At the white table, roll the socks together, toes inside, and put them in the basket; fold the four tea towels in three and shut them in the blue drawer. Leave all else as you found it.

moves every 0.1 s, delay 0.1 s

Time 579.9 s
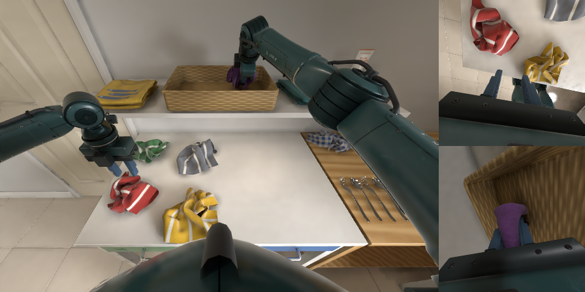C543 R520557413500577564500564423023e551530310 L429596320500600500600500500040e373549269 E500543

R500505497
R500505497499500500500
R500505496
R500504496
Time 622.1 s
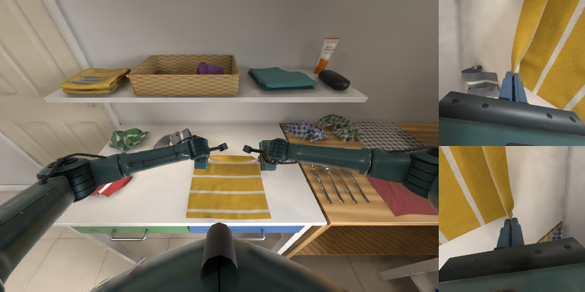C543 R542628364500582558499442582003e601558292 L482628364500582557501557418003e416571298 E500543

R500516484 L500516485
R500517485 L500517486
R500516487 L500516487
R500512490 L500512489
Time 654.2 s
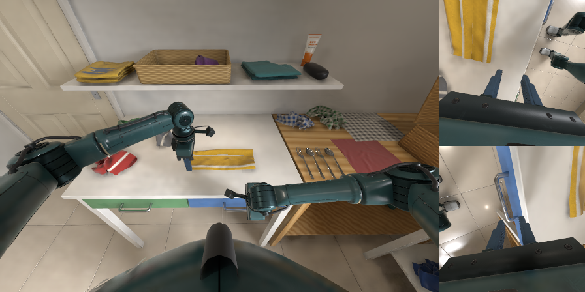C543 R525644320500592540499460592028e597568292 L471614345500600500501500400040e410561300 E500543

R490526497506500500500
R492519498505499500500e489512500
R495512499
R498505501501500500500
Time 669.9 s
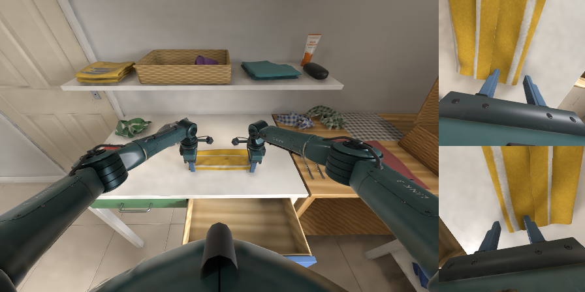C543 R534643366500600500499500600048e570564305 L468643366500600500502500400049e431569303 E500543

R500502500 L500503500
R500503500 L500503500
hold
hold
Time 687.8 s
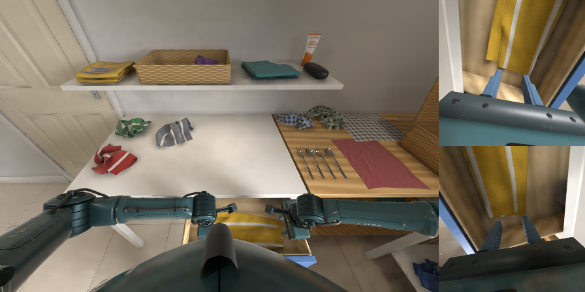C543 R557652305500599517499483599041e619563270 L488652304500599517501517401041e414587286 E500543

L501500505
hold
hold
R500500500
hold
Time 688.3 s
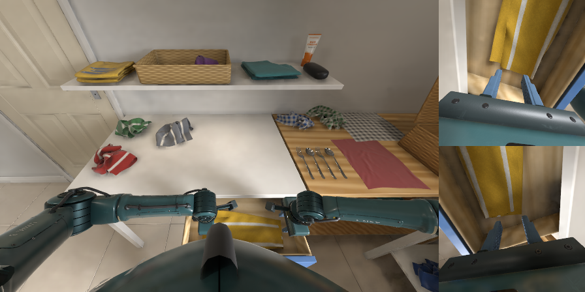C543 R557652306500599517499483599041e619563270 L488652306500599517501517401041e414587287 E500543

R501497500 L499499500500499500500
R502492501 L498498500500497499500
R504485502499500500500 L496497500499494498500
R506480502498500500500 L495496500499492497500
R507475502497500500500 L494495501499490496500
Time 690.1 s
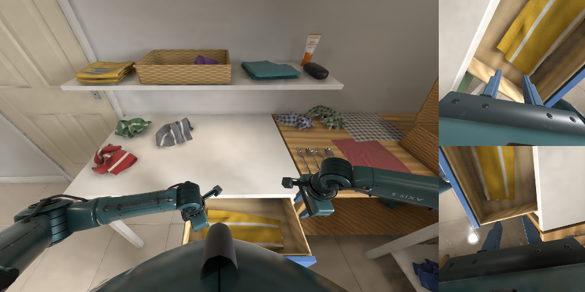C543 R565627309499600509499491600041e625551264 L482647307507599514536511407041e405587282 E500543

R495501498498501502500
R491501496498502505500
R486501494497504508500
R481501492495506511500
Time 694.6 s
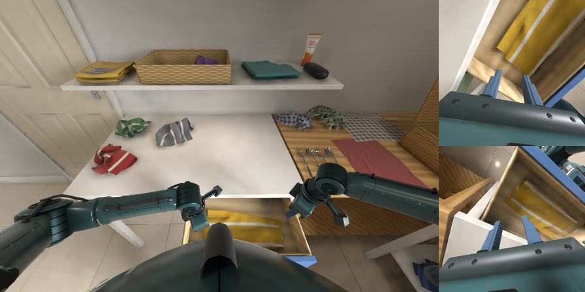C543 R560632310490599510430500428041e624561260 L482647307507599514536511407041e405587281 E500543

R497514499 L504507502499494499500
R496520500 L506509502499492499500
R495525499 L507512502498490498500
R495526499 L508513502498489498500
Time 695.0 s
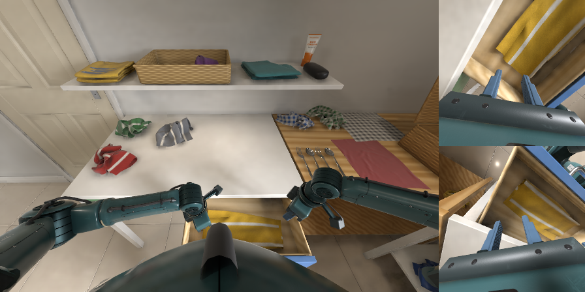C543 R559637309490599510430500428041e623564261 L484650307508599513543509410041e407589281 E500543

R495526499500501500500 L508513503498489498500
R495526500 L508513502498490498500
R494526499 L508513503498490498500e508505499
R494526499 L508513503498489498500
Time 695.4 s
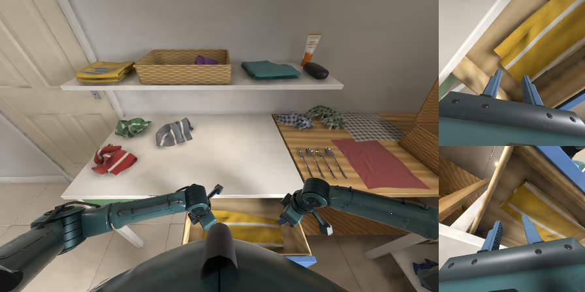C543 R556649309490599510430500429041e620569263 L487655308509599511557504418041e411592280 E500543

R495524499 L507512503499490498500
R496522500 L507511502499491498500
R497517499 L505508501499493498500
R498511500 L503505501499495499500
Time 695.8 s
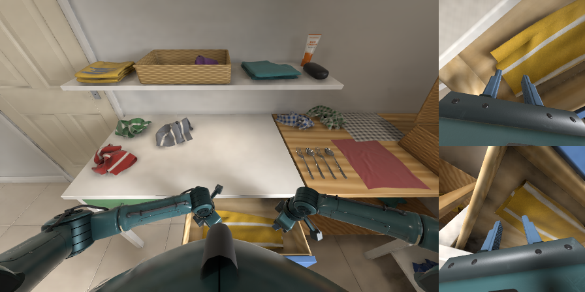C543 R554659309490599510430500429041e616575264 L490661309510599510568501427041e414595279 E500543

R499505500
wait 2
L500500500
R500501500 L500501500
R499502500 L500503499
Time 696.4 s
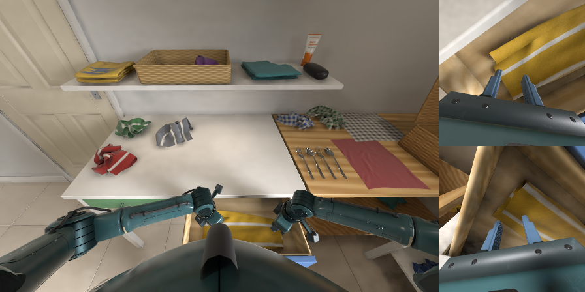C543 R554662309490599510430500429041e615576264 L491662310510599510571500430041e415596278 E500543

R499504499 L500505499
R499505499 L500506499
R499506499 L500506500
R498506499 L500506499
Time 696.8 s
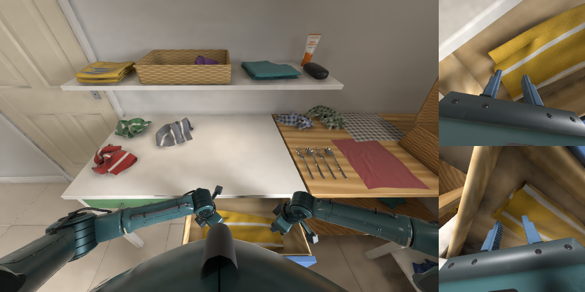C543 R553663308490599510430500429041e615577264 L491664309510599510571500430041e416596278 E500543

R498506499 L500505499
R499506499 L500505499
R499506499 L500506500
R499505499500499500500 L500506499
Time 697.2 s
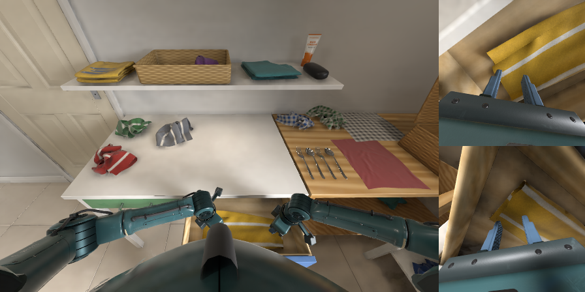C543 R553666308490599510430500429041e614579264 L491666309510599510571500430041e416597277 E500543

R499505499 L500506499
R499506499 L500506499
R498506499 L500505500
R499504500 L500504500
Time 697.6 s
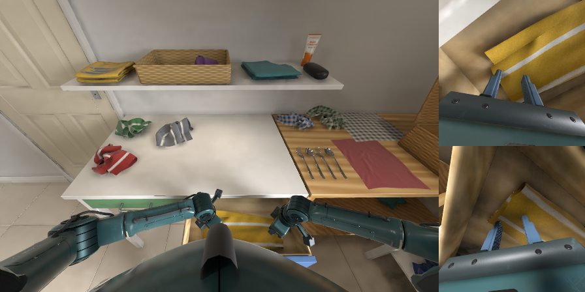C543 R552668308490599510430500428041e613580264 L491669309510599510571500430041e417598277 E500543

R499502500
R500501500
hold
hold
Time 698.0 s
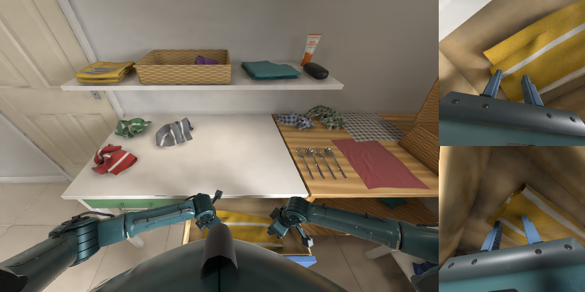C543 R552669308490599510430500428041e612580264 L491670309510599510571500430041e417598276 E500543

hold
R500501500 L500501500
R500502500 L500503500
R500503500 L500504500
R500503500 L500503501
R499503500 L500502501
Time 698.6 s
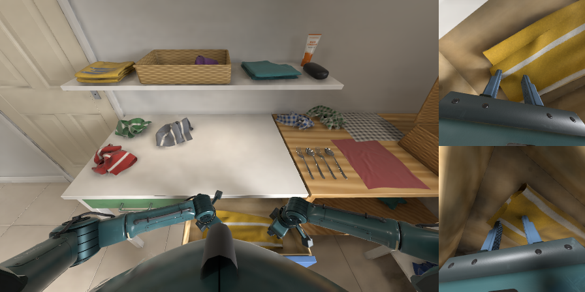C543 R552670308490599510430500428041e612581264 L491671309510599510571500430041e417598276 E500543

R499503500 L501502500
R499503500 L501503500
R500503500 L500503500
R500503500 L500503500
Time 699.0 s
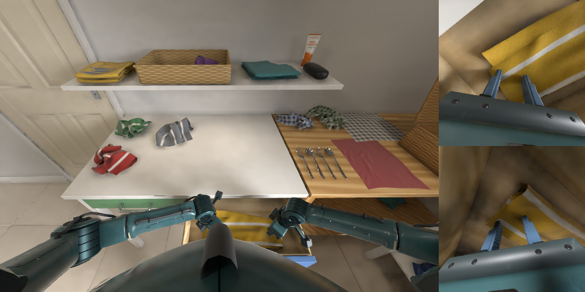C543 R552671308490599510430500428041e612581264 L491672309510599510571500430041e418598276 E500543

L500503500
hold
hold
R500503500500500500495 L500503500500500500496
R499503500
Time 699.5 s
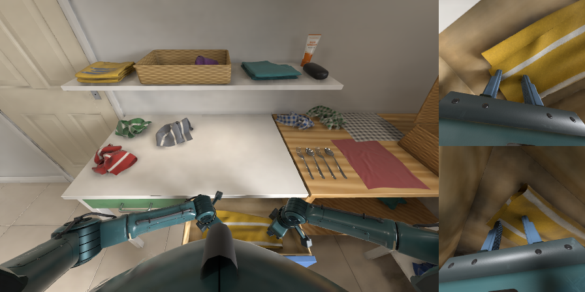C543 R552671308490599510430500428041e612581264 L491672309510599510571500430041e418598276 E500543

R499503499500500500496 L501502499500500500495
R498503498 L501502498
R499503498499500500495 L502503498500500500495
R498503497 L502503497
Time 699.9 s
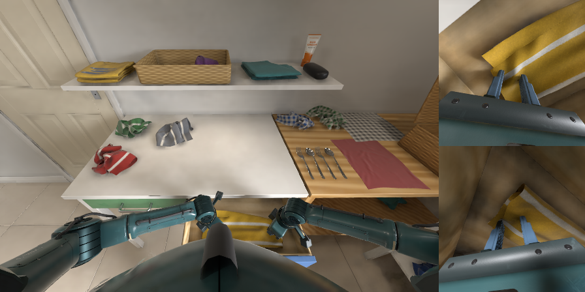C543 R551671308490599510430500428033e612582264 L491672309510599510571500430033e418599276 E500543

R499503498500500500496 L501503497500500500496
R498503497 L502503497
R499503497500500500495 L501503497499500500495
R498503497 L502503497
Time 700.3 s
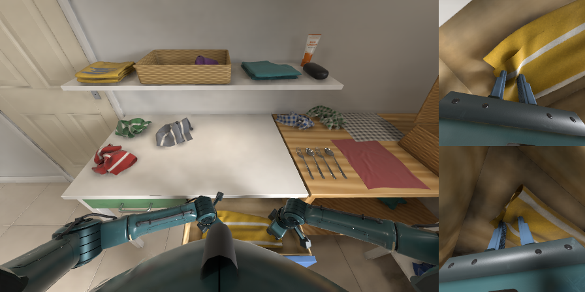C543 R551671307490599510430500428025e611582264 L492672309510599511571500430024e418599276 E500543

R499503498499500500495 L501503498500500501496
R498503497 L502503497
R499503497500500500496 L502503497499500500495
R498503497 L502503497
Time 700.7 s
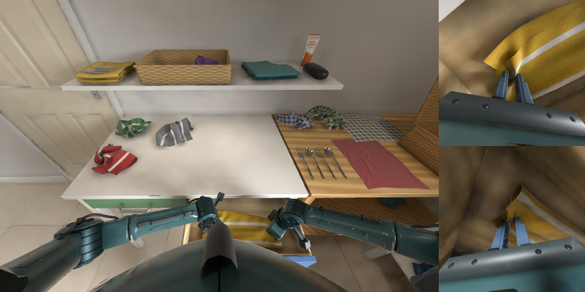C543 R550671307490599510430500428016e611582264 L493672308510599511571501430016e419599276 E500543

R499503497500500500496 L501503497500500500497
R498503497
R499503497499500500497 L501503497500500500497
R499504497 L502504497499500500500
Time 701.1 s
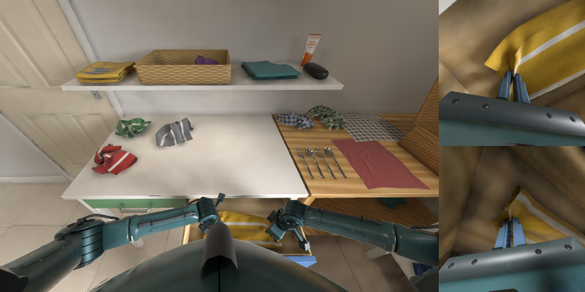C543 R549671306490599510430500428007e611582264 L493672307510599511571501430008e419599276 E500543

R499503498 L502504497
R499503497 L502503497
R499503497 L501503497
L501503497
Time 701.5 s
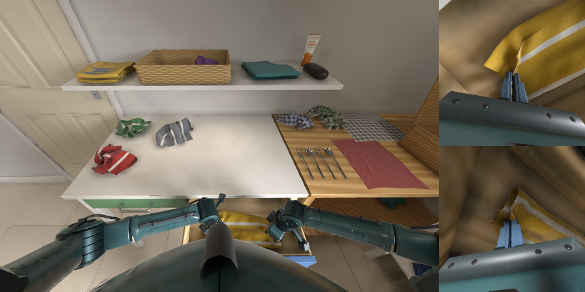C543 R549671306490599510430500428002e611583264 L494672307510599511571500430004e420600276 E500543

hold
hold
hold
R500499498 L500499498
R500494498 L500494497
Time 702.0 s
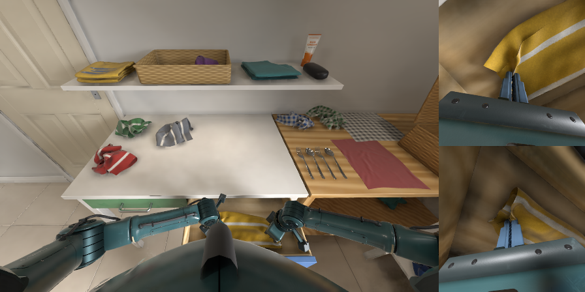C543 R549671305490599510430500428002e611583264 L494672306510599511571500430004e420600275 E500543

R500485499 L500485498
R500476500 L500476498
R499471499 L500471498
R500469499 L501469498
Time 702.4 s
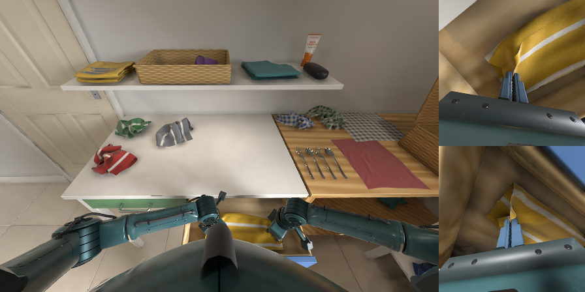C543 R549664304490599509430500428002e613580263 L494664305510599510571500430004e418599276 E500543

R500468499 L501469498499500500500
R500470498 L500470497
R499470501501499500500 L499469499500502501500
R498469503501497500500 L499469502501504501500
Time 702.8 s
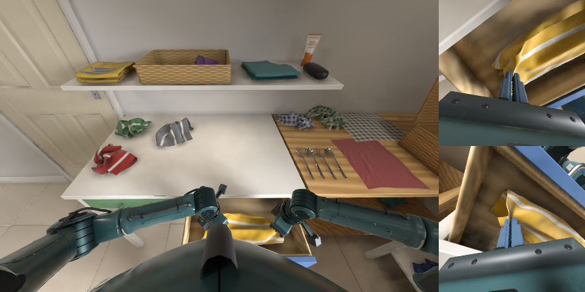C543 R548651304490599510430500428002e616575263 L494651304510599509571499430004e416596278 E500543

R498469504501495499500 L499470503501505501500
R498469505501495499500 L498469504501505501500
R498469505502495499500 L498469503501505501500e498487513
R499470504502495499500 L498470504502505501500
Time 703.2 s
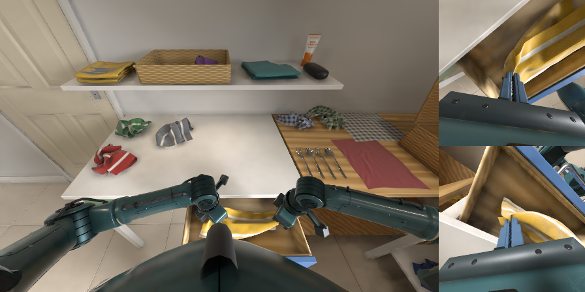C543 R548637305490599511435502424002e618570264 L493638306509599511566502425004e415592282 E500543

R499470505501494499500 L499469504502505501500
R498470505501494499500 L498469504501506501500
R498469505501495499500 L498469503501506501500
R498469505502495499500e501487508 L498469504502505501500
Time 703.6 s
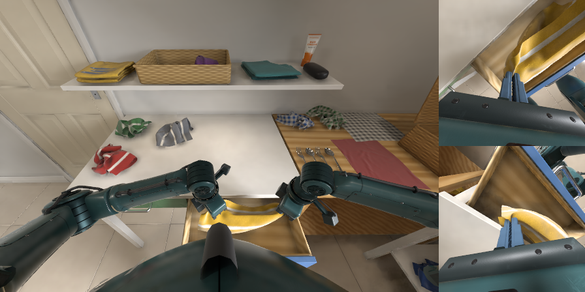C543 R547625307491599513442505419002e619566266 L493625307509599512560504420004e415587287 E500543

R498470505502495499500 L499470504502505501500e501483514
R498470505501495499500 L499470504501505501500e498473519
R498469505501494499500 L498469504501506502500e496464522
R498469506502494498500 L498469505502506502500e496460521
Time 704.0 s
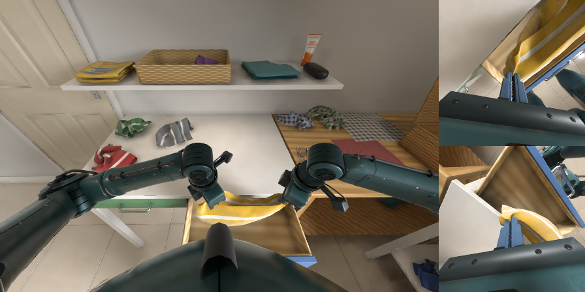C543 R546611309491599514448508415002e620561270 L492612309509599514554507416004e415579293 E500543

R497470507503494498500 L497470506502506502500e497462517
R497470508503494497500 L497470508502506503500e499463515
R497470509503494496500 L497470509503506503500e500465512
R497470509503494496500 L498470509503506503500e501461511
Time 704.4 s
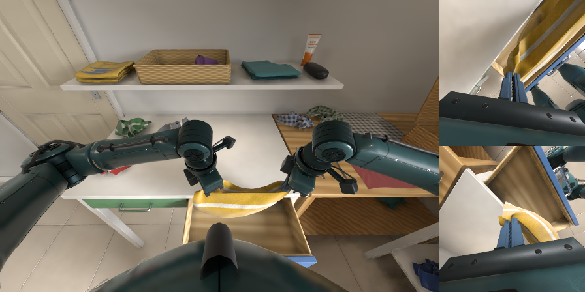C543 R545598312493598518456513411002e618557274 L491599312506598517545512412004e414563301 E500543

R497471509503494497500 L497470508503506504500e501462509
R498471509503494497500 L497470509503506504500e500469506
R498470509503494497500 L497470508503506503500e501467504
R497470509503494496500 L497470508503506503500e501465503
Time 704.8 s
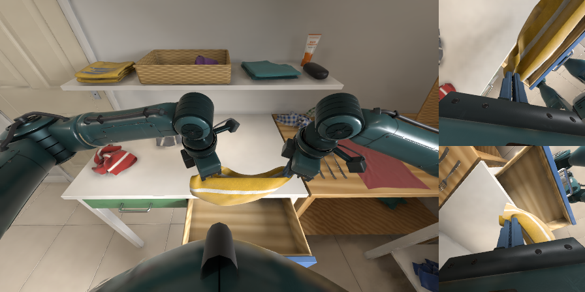C543 R544586316496598521465519408002e615553280 L490587316503598521537518409004e414548305 E500543

R497472508502494496500e493482513 L497471508502505504500e500465502
R497473508502495497500e496475509 L498473508502505503500e500470500
R499480506502496498500e498478505 L498480506502504502500e499478499
R499488504e500486502 L498488503502503501500
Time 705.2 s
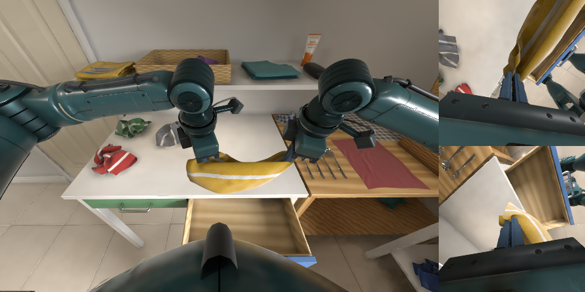C543 R543574319499597525473524407002e612546285 L489575319500597524529523407004e414534305 E500543

R500495502501499499500 L499494502501501501500
hold
hold
hold
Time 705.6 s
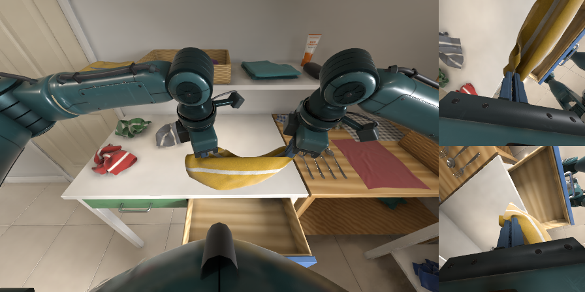C543 R543572320500597526475525407002e612542286 L488573320500597525527525407004e414531305 E500543

hold
hold
hold
hold
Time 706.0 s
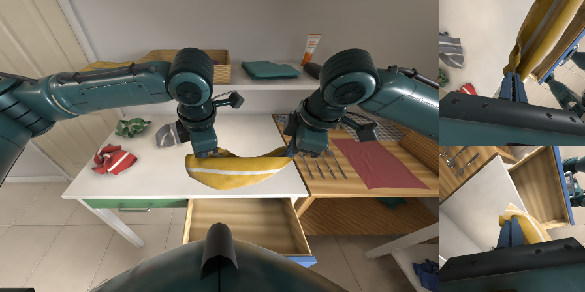C543 R543572320500597526475525407002e612542286 L488573320500597526527525407004e414531305 E500543

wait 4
L500500500
hold
R499498501500499501500 L500501502500501499500
R499496504500498502500 L500502504500502497500
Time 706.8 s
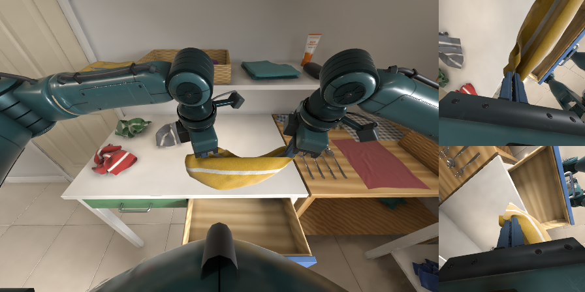C543 R543572320500597526475525406002e612542286 L488573320500597526527525407004e414531305 E500543

R497492509500497503500 L501504509501504494500
R495488515500496505500 L502507514501505491500
R494485518501494507500 L503510518501507489500
R493484520501493508500 L503511520502507487500
